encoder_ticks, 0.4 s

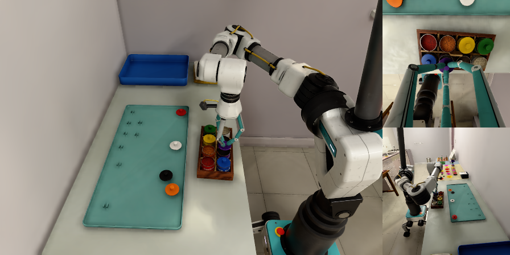R joints 115 55 -85 131 -75 98 18, 379 -159 100, -1 -2 -100, -50 -86 2, 8, tips 0 -9 198, 9 5 199, -10 6 199. Torso joints 169. Base. Camera 482 488 753, 2 -74 -67, -100 -3 0
3361,2676,1085,3542,1190,3164,2249,8,0,-9,198,9,5,199,-10,6,199,169,0,0,2048

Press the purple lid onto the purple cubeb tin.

3359,2675,1081,3542,1187,3165,2249,21,0,9,191,-19,-10,186,18,-9,185,169,0,0,2048
